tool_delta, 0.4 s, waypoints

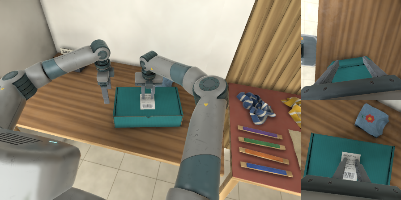R 12 737 773, -1 98 18, 100 0 6, 35. L -193 706 751, 0 100 4, -5 -4 100, 96. Base. Camera 840, 2 70 71, 100 -3 0

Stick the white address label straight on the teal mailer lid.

R483500503501499500500 L500500500 B500500500
